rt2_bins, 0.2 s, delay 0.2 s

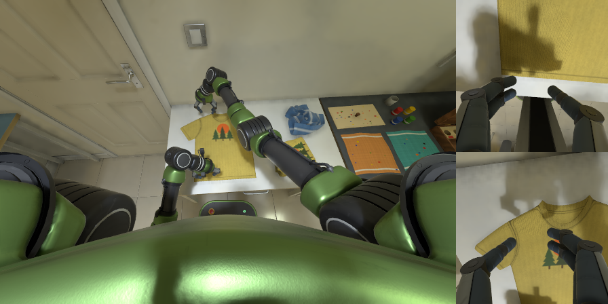R 672 123 871, 0 0 -100, 6 -100 0, 50, tips 0 -34 145, 12 32 147, -12 32 147. L 291 101 870, 0 0 -100, 6 -100 0, 50, tips 0 34 145, 12 -33 146, -12 -33 146. Base. Head 0 66. Camera 93 1 1584, 40 0 -91, 0 -100 0

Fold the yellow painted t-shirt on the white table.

0 128 128 126 128 128 128 154 128 128 128 128 128 128 128 128 128 128 128 126 128 128 128 153 128 128 128 128 128 128 128 128 128 128 128 128 128 128
